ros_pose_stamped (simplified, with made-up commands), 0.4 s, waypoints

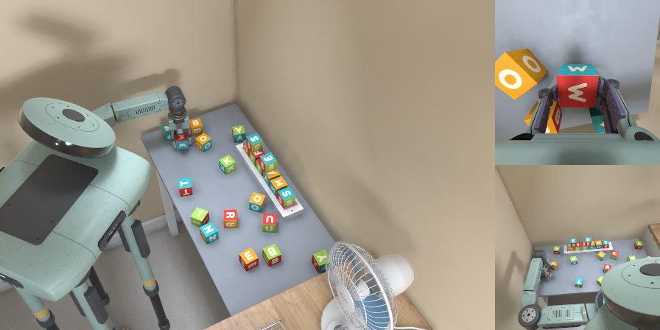R 727 54 37, 0 0 -100, -53 85 0, 50. Camera -559 -819 1620, 60 27 -75, 39 -92 -1
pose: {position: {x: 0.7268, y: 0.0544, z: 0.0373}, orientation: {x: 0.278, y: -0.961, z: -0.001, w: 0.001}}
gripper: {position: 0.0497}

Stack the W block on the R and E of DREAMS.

pose: {position: {x: 0.7303, y: -0.0409, z: 0.1602}, orientation: {x: 0.316, y: -0.949, z: 0.001, w: -0.001}}
gripper: {position: 0.0418}
